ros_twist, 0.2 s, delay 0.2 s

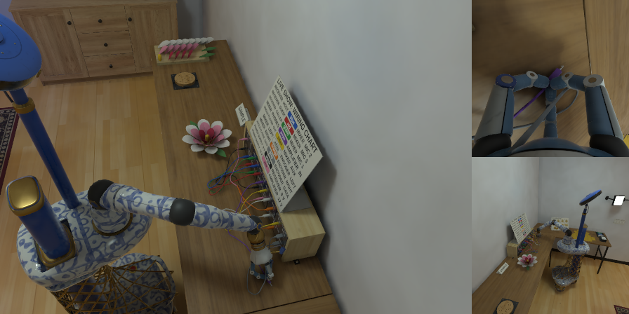R 521 -475 13, -2 -57 -82, -88 -38 28, 4, tips 0 -11 133, 7 4 130, -8 6 133. Base. Camera 27 -902 1430, 38 56 -74, 86 -51 5

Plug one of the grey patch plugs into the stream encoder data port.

twist: {linear: {x: -0.001, y: -0.001, z: 0.109}, angular: {x: 0.00, y: 0.00, z: 0.00}}
gripper: {position: 0.000}
thumb: {thumb_x: 0.000, thumb_y: 0.007, thumb_z: -0.006}
index: {index_x: -0.006, index_y: -0.002, index_z: -0.002}
middle: {middle_x: 0.006, middle_y: -0.002, middle_z: -0.003}
cmd_vel: {linear: {x: 0.000, y: 0.000}, angular: {z: 0.00}}
